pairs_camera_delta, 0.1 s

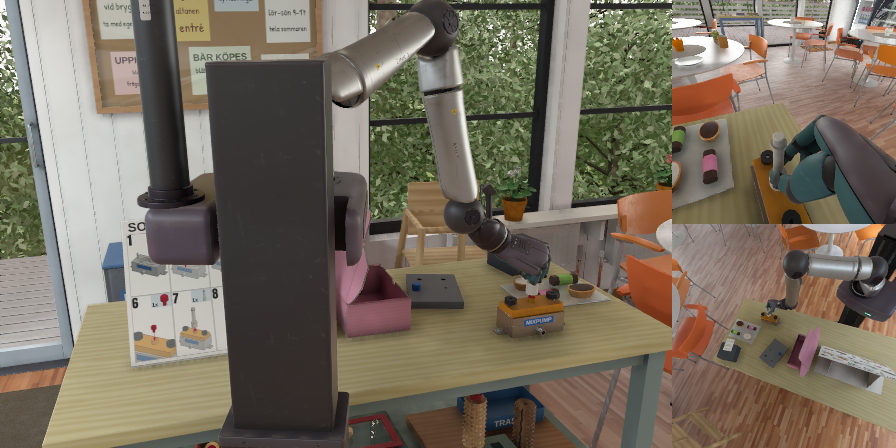R 414 108 1247, 30 64 70, 91 4 -42, 1, tips 16 36 124, 16 58 126, 7 45 63, -10 43 56, -22 42 51. Base. Camera 589, -2 -96 -28

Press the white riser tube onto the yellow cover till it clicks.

position x=+0 y=-3 z=-1 rotation rx=-0.2 ry=+0.4 rz=-1.3 grip=-1 thumb thumb_x=+2 thumb_y=+14 thumb_z=-4 index index_x=+3 index_y=-15 index_z=-6 middle middle_x=+0 middle_y=+0 middle_z=+0 ring ring_x=+0 ring_y=+0 ring_z=+0 little little_x=+0 little_y=+0 little_z=+0 | base forward=+0 left=+0 turn_left=+0.0
